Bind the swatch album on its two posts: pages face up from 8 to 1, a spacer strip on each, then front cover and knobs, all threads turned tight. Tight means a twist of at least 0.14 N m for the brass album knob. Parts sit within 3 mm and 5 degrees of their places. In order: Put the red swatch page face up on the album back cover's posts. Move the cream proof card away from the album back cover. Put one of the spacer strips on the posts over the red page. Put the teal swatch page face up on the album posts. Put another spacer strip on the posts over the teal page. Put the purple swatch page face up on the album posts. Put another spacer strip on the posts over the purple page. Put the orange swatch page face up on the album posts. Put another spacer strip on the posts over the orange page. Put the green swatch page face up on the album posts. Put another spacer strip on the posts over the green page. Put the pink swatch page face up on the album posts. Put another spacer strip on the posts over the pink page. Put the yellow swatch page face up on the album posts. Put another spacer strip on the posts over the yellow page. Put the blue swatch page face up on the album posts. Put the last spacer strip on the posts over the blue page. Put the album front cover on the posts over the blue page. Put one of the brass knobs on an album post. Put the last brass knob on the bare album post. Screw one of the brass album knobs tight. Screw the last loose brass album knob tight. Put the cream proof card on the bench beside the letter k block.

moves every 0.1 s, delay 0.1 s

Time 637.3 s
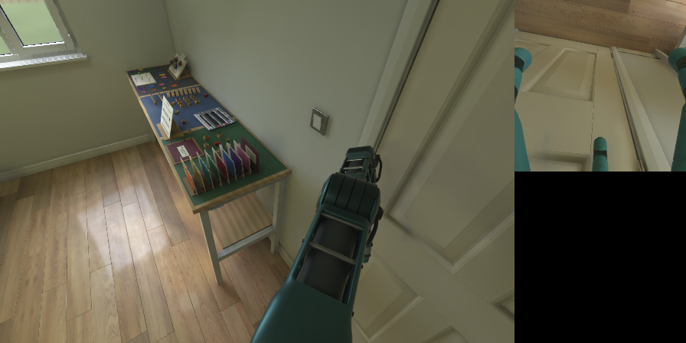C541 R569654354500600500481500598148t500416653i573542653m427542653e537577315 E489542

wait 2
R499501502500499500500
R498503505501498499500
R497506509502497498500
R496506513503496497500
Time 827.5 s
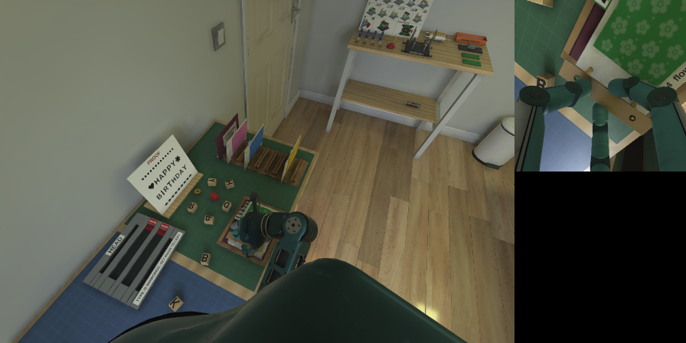C551 R488674320467594511587535464022t500481652i516509652m483510653e496647252 E448552

hold
R499507500
R499500500m514492493
R499494500t500501500
R499493500t500501500
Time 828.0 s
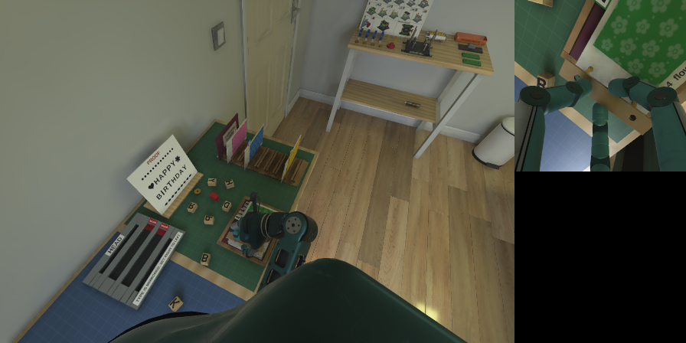C551 R489673320467594510587534464022t500481653i516510652m483510653e496647252 E448552

R500495500
hold
hold
Rt500499500
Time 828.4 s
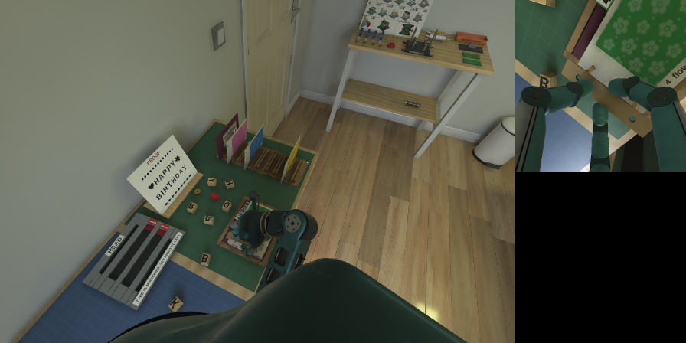C551 R489671320468594509587534464021t500482652i517510653m483510653e496647252 E448552

hold
R501501500502503503500
R502501499504505506500
R502502498503504505500
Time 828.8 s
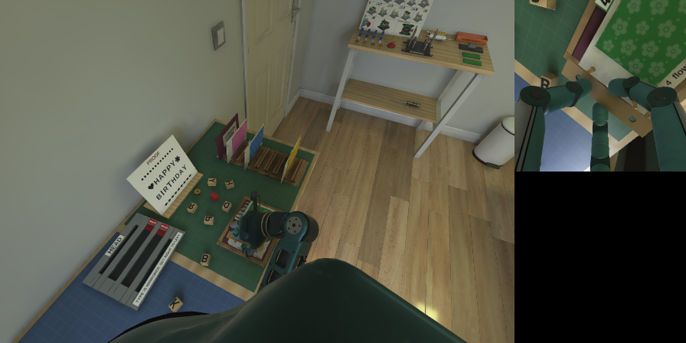C552 R489672319465593512585537462022t500481652i517510653m483510653e496647251 E448552

R501503499
hold
R500501501500500500500
hold
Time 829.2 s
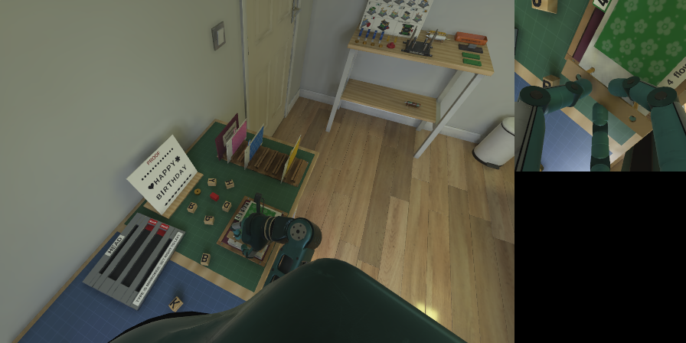C551 R489672319463592514583540461022t500481652i517510653m483510653e496648249 E448552

hold
R500502500
R500504500
R500507500m515492492
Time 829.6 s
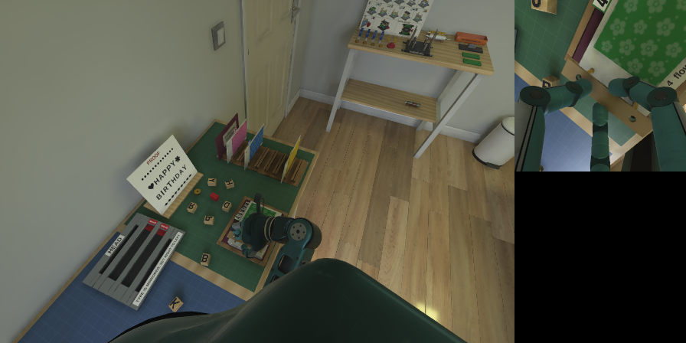C551 R489673320462592514583540461022t500481652i517510653m483510653e496648249 E448552

R500508500i486492493
hold
hold
hold
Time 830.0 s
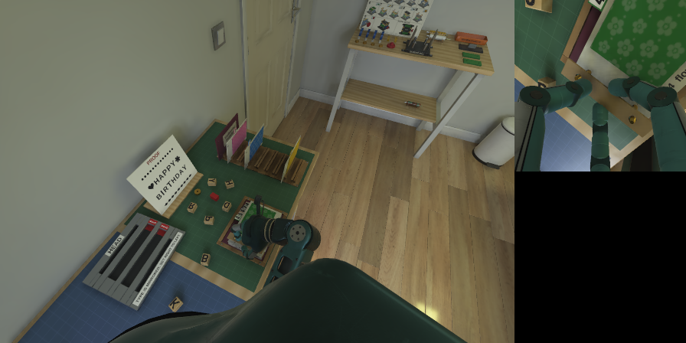C552 R489675319462592514583540461022t500481652i517510653m483510652e495648248 E448552

R500502500
R500505500
R500509499
R500511499t500497500i489494493m512493493
R500508500t500496500i491495494m510494494
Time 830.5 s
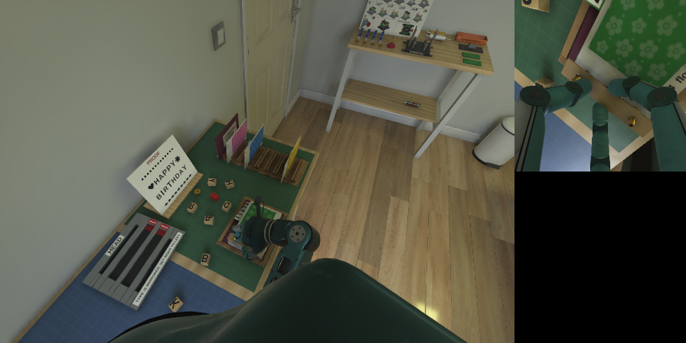C552 R489677319462592514583540461022t500481652i517510653m483510652e495648248 E448552

Rm509495494
Ri492495494
Rt500498500i493496495m507496495
R501500499t500497500i495497496m505497496
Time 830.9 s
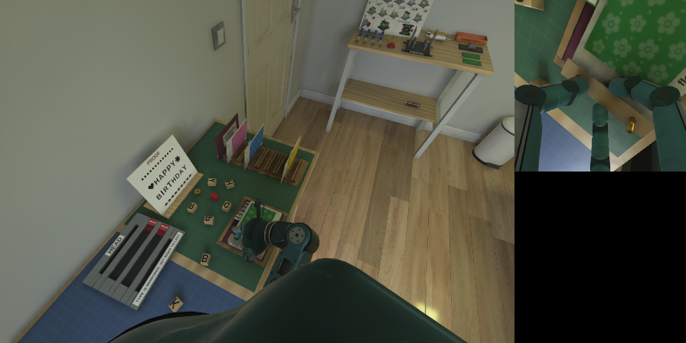C552 R489679319462592514583540461024t500477652i517510651m483510651e495648248 E448552

R502499499i496498497m504498496
R503498499t500497500i497498498m503499497
R504495498i498499499m502499499
R506487498t500497500i499499499m501500499
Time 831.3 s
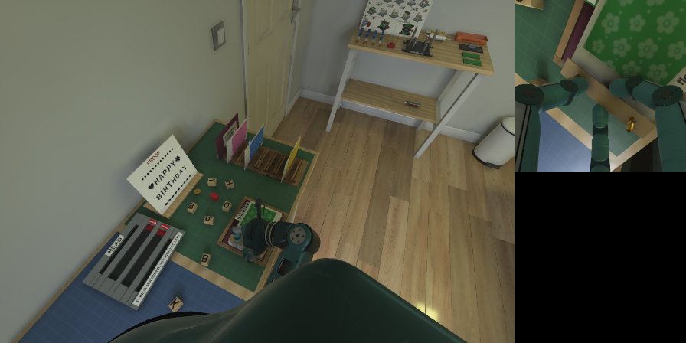C552 R490679319462592514583540461026t500476652i518510650m483510650e495648247 E448552

R506480497t500501501i501501501m498501502
R505478498t500503499i500500501m499500501
R503479501502501501500t500504499i499499501m500500501
R495473513511508505500t500504499i497498500m502499500
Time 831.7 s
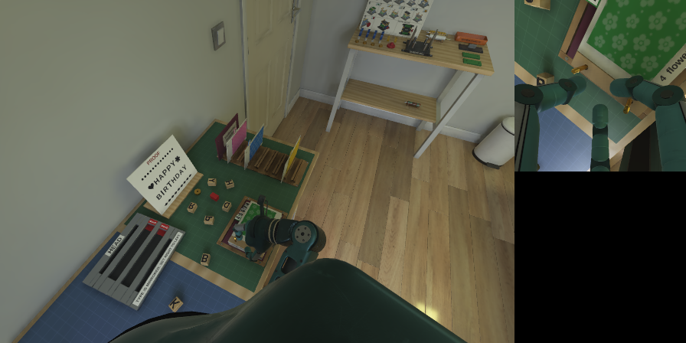C551 R492672318463592514583540461029t500475653i518511651m482511651e496648249 E448552

R486467526520515509500t500503501i499499502m501499502
R481473538525518511500t500503501i499499502
R480484547526519511500t500503501i499500501m501499501
R481494552524519509500t500503499i497498499m503498499
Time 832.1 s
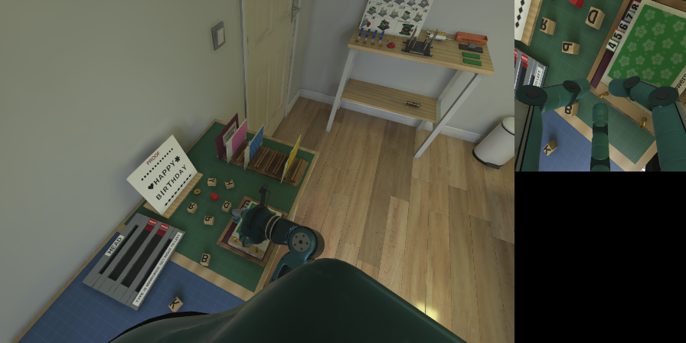C551 R487660329458581542571558460024t500479652i517510652m482510652e493648244 E448552

R482498552521519507500t500505498i493496497m506496497
R482500551519520505500t500501500i499500500m501500500
R482499549517520504500i502501501
R481497548514521503500
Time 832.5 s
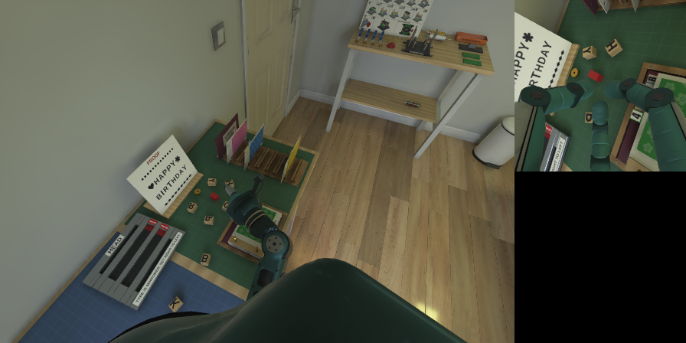C552 R479657351466558574553577464014t500483651i512507651m487508651e490649239 E448552

R480494546511521501500
R480492543507521499500
R480490540504520498500
R481487535502519498500
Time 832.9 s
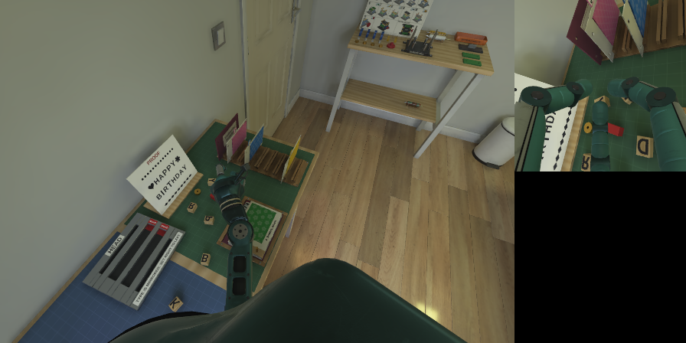C551 R472654371489545589540584463020t500482652i516509653m485509652e489648247 E448552

R481485533500519497500
R479480534497521496500
R476477536494522496500
R480478528494518497500
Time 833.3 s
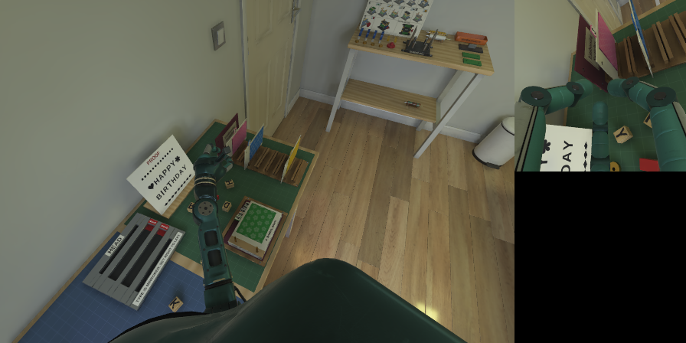C551 R465648386517544588531582453020t500482652i516509653m485509652e481644264 E448552

R488485517494512499500
R496492507
R500496501499502500500
hold
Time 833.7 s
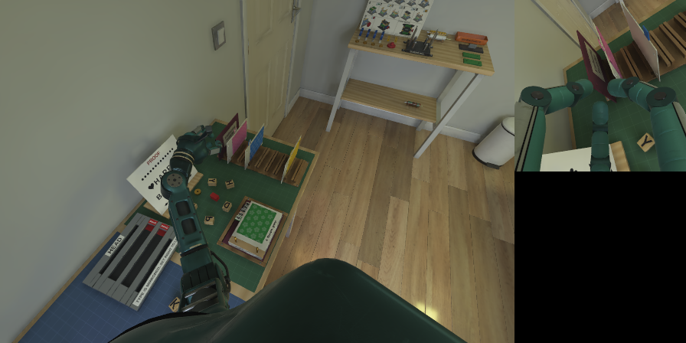C552 R460641393534550580523578442020t500482652i516509653m485509652e472636277 E448552

hold
hold
R499505501e500504500
R500512500e500512500
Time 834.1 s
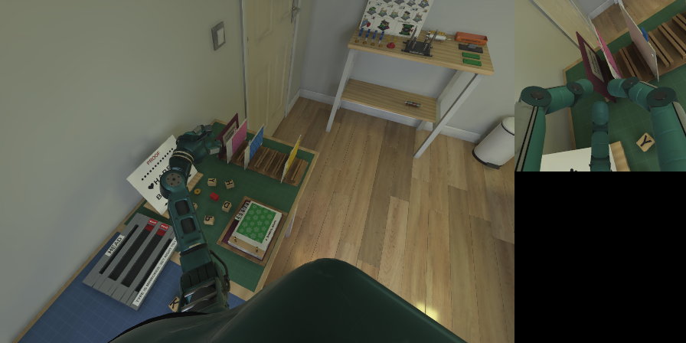C552 R459641393534550580523578441020t500482652i516509653m485509652e471636278 E448552

R500519500e500519500
R500525500e500522499
R500526500e500522499
R500525500e501522499
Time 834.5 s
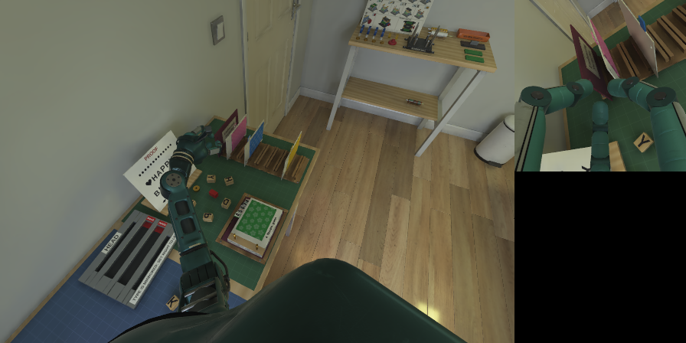C551 R459642394534550580523578442020t500482652i516509653m485509652e471636278 E448552

R500521500e500521500
R500520500e500521500
R500520500e500521500
R500520500e500521500
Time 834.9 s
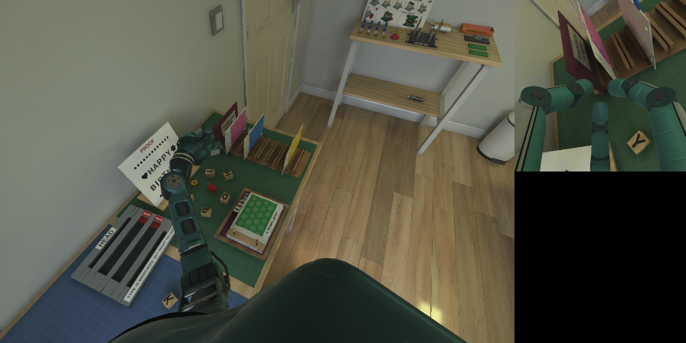C552 R459643394534550580523578441020t500482652i516509653m485509652e471637278 E448552

R500517500e500521500
R500510500e500516501
hold
hold
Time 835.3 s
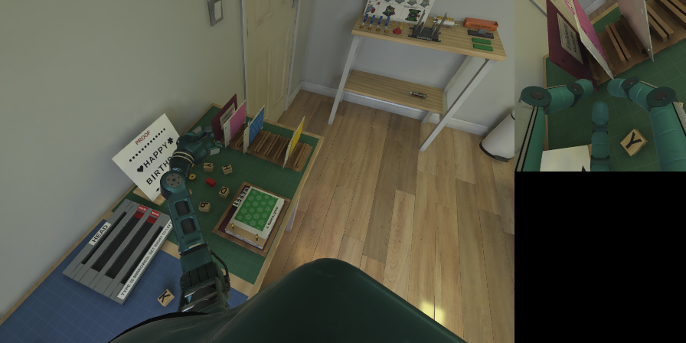C552 R459642394534550580523578441020t500482652i516509653m485509652e471636278 E448552

hold
hold
R501502502
R506509513
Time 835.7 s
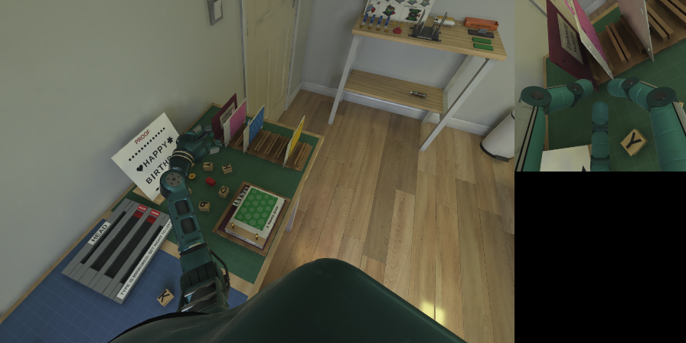C551 R459641394534550580523578442020t500482652i516509653m485509652e471636278 E448552

R511515523
R509512519
hold
hold
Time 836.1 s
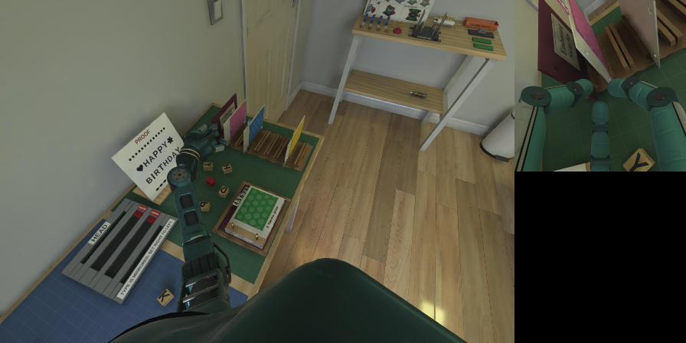C552 R462645400534550580523578441020t500482652i516509653m485509652e471634282 E448552

hold
hold
R500501500
R503505507
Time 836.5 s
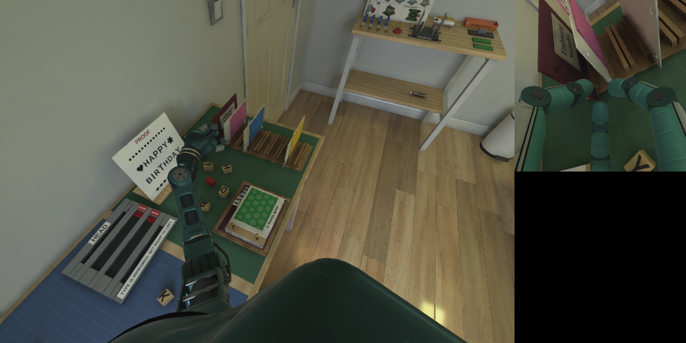C551 R462645400534550580523578442020t500482652i516509653m485509652e471634283 E448552

R509512518
R512515525
R510514523500499500500
R507510517t500505500i495497500m504498500
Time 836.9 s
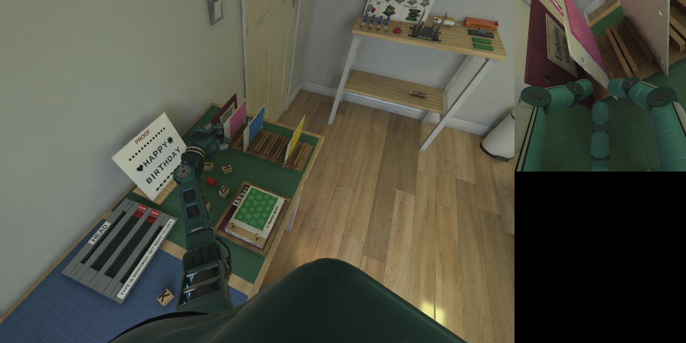C551 R465649406534550580523578441020t500482652i516509653m485509652e472630288 E448552

R504506510
Rt500505500
R500501501t500505500i495497500m504498500
Rt500505500i495497500m504498500
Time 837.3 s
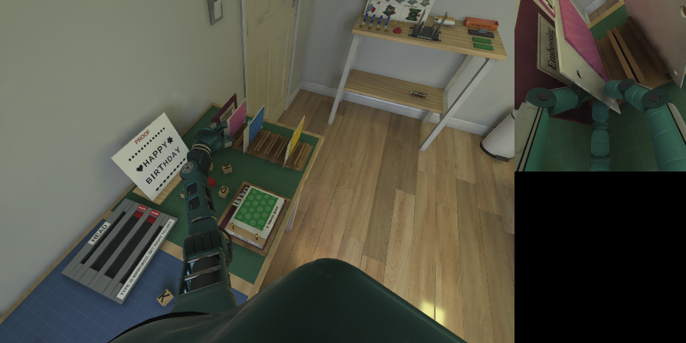C552 R467652411534550580523578442011t500486652i512507653m488507652e472626293 E448552

Rt500505500i495497500m504498500
Rt500505500i499499499m504498500
Ri497498499m501500500
Rt500513492i482490488m515491490
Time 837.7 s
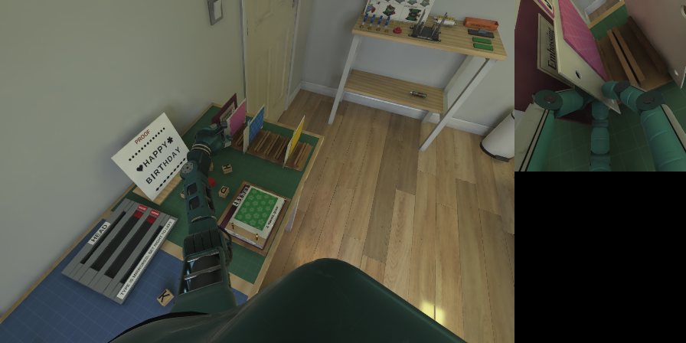C552 R467652412534550580524578442004t500490653i509505654m491505653e472626293 E448552

R499497498t500523483i468481473m528484476
R498492495t500530476i460477460m536480464
R494485488m533481467
R490479478i462478463m533481467
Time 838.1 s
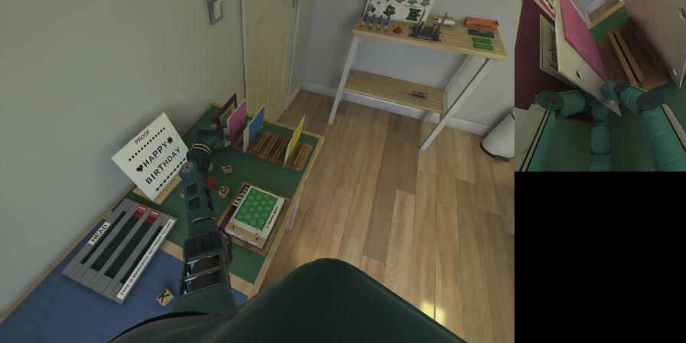C552 R467651411534550580523578442000t500494651i508505652m494503650e472627292 E448552

R490474471501500500500
R495471467502501500500
R502477471
R504489479499500499500
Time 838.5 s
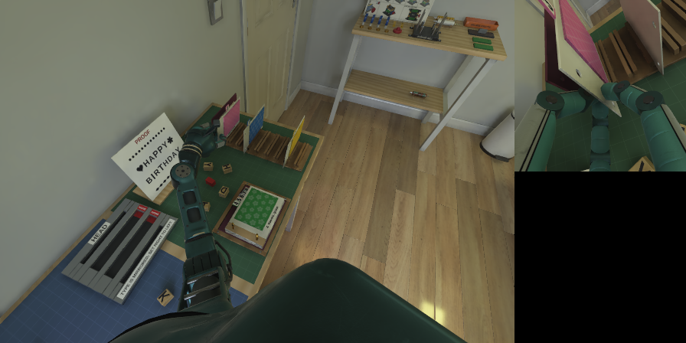C551 R464641400534549580523579442000t500494651i508505652m494503650e472634282 E448552

R504497488
hold
R501500499
hold
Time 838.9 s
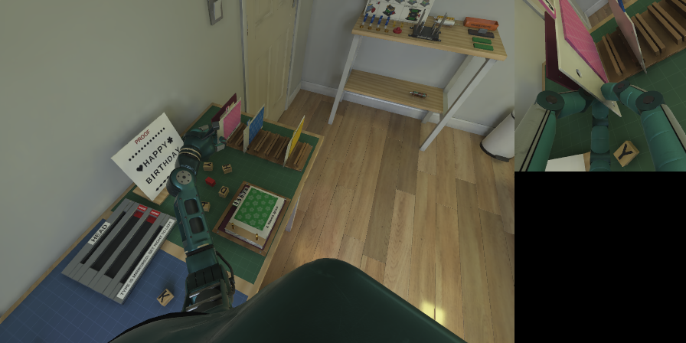C552 R465638394534550580524578442000t500494651i508505652m494503650e474637277 E448552

hold
R500497500
R500491500e500491500
R500483500e500482500
R500476500e500477500
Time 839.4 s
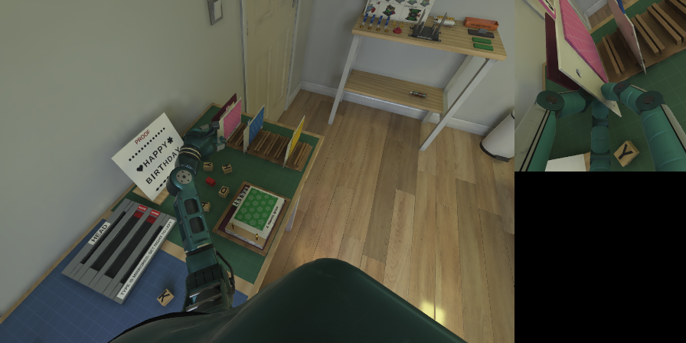C552 R465638393534550580524578442000t500494651i508505652m494503650e474637277 E448552

R500474500e500478501
R500475500e500479501
R500478500e500479500
R500484500e501480499
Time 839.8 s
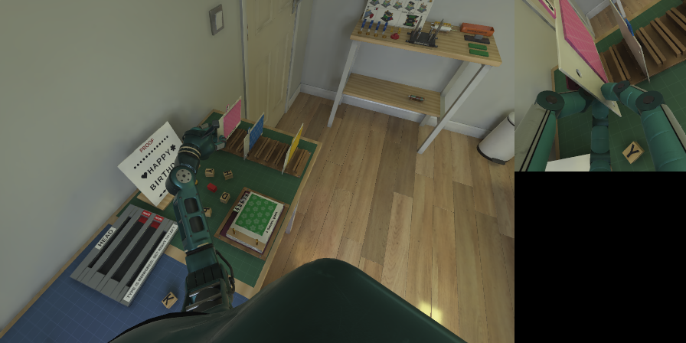C551 R465637394534549580524578442000t500494651i508505652m494503650e473637278 E448552

R500492500e501486498
hold
hold
hold
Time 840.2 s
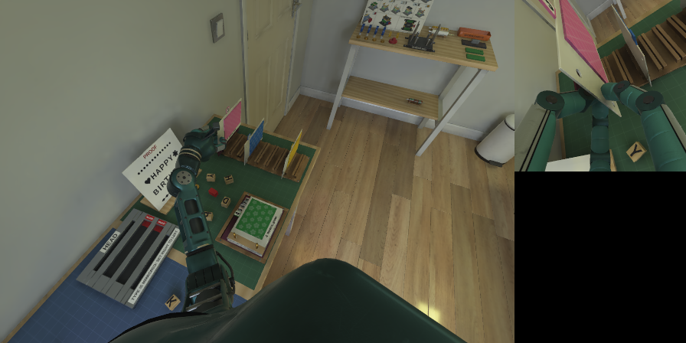C551 R465639394534550580523578442000t500494651i508505652m494503650e474637277 E448552

hold
R490496492507494491500
R480494484513487481500
R476494481513482477500
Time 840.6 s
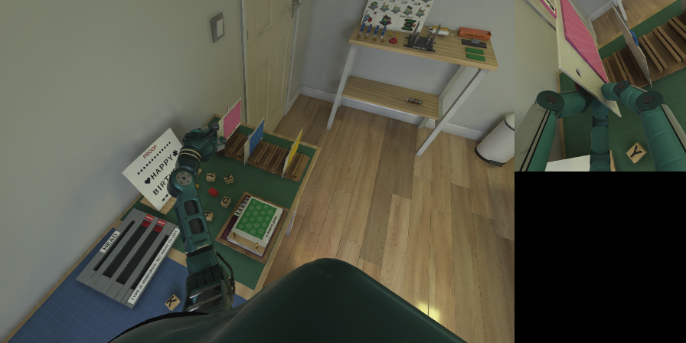C552 R464638393534545583529579445000t500494651i508505652m494503650e474638275 E448552

R478493482511480477500
R484494485507480480500
R489496487504482482500
R493495488502484483500
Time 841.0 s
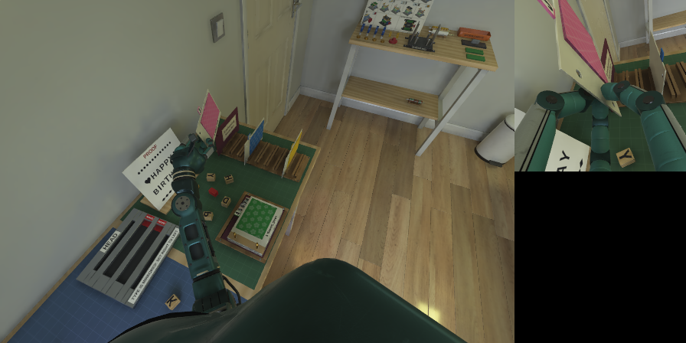C551 R455635386520522595564571470000t500494651i508505652m494503650e479644265 E448552

R495497487499485483500
R496500484497487480500
R498503479494490475500
R502506474492494472500
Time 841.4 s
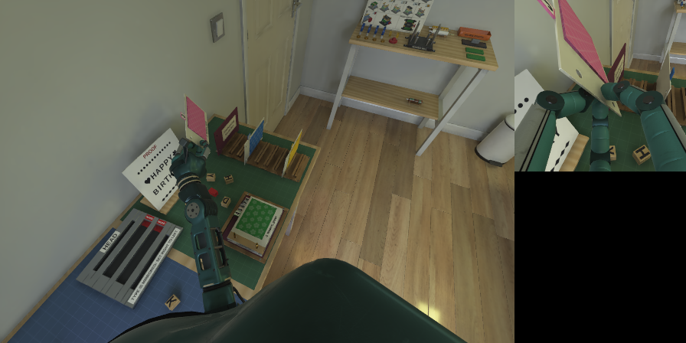C552 R452634380504519598585551486000t500494651i508505652m494503650e483646259 E448552

R510511469490500470500
R518515463488505469500
R527516457486509470500
R535516452485513473500
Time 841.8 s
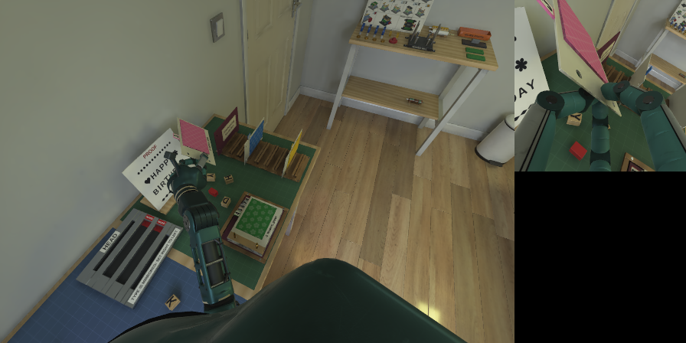C552 R456639367512529595598509484000t500494651i508505652m494503650e485647251 E448552

R539515449485515476500
R540514448486517479500
R540514448486517481500
R539516448486518482500
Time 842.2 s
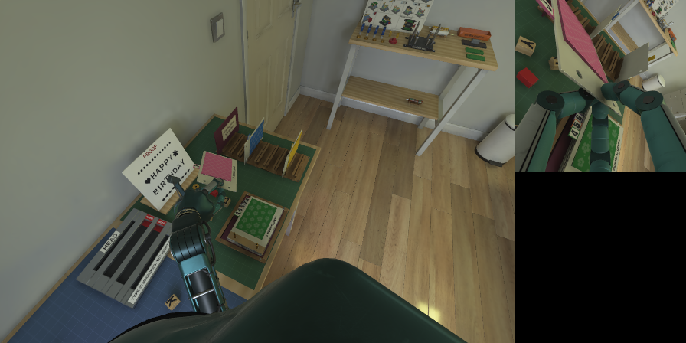C551 R472645346543539582590471467000t500494651i508505652m494503650e488649240 E448552

R538519449486519482500
R533519456488517484500
R522515470491512488500
R510510485494507493500
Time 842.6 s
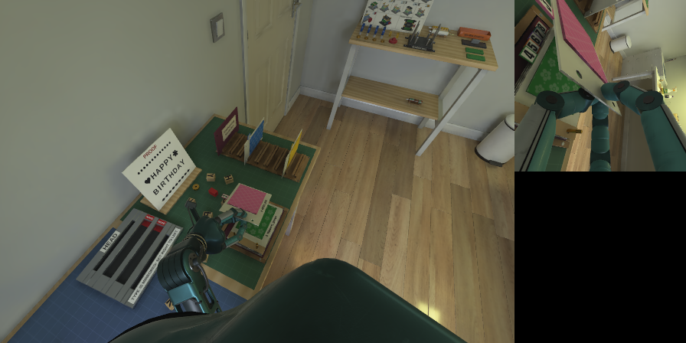C551 R489652325570538560569443455000t500494651i508505652m494503650e493648232 E448552

R503505494497504497500
hold
hold
hold
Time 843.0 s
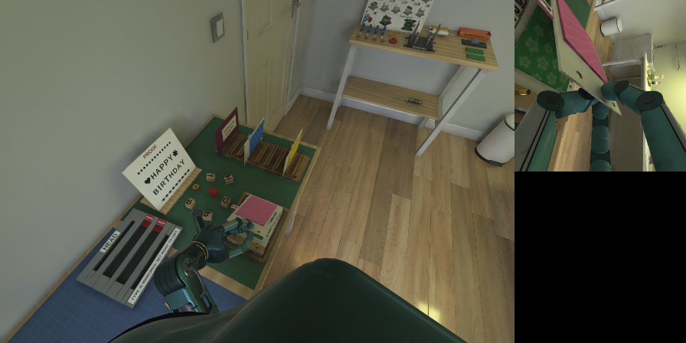C552 R492655320577536553562437453000t500494651i508505652m494503650e494648231 E448552

hold
R500506501
R500512500
R500511499499500501500
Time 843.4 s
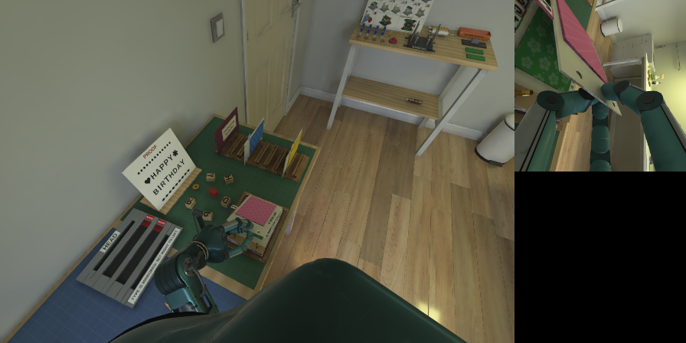C552 R492656321577536553562437453000t500494651i508505652m494503650e494648231 E448552

R499506498498501504500
R498506497497503507500
R497508497495504509500
R497510496491503509500
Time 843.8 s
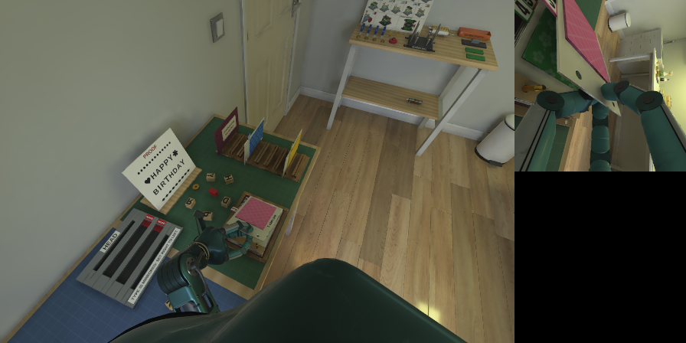C551 R492660319575543550565440454000t500494651i508505652m494503650e494648231 E448552

R498512496488501509500
R499514496486499509500
R499513496486497508500
R499510497489497505500
